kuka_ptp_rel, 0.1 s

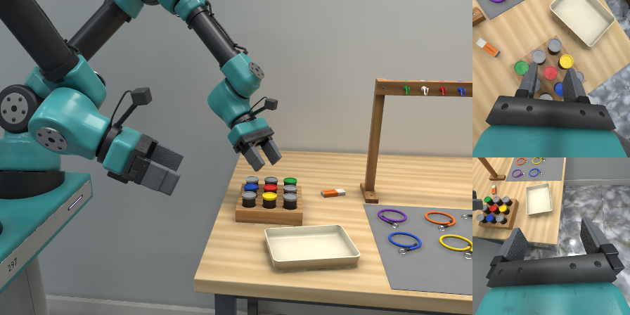R joints -15 17 144 24 -43 145, 501 -199 212, 88 12 -47, 16 -99 5, 94. L joints -6 38 103 66 10 71, 656 107 123, 54 -48 -69, -70 -71 -5, 45. Camera 669 -846 476, -8 94 -34, 100 9 -1

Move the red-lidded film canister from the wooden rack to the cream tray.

L: PTP_REL {A1 0.40, A2 0.71, A3 -0.66, A4 0.74, A5 1.22, A6 -0.79}
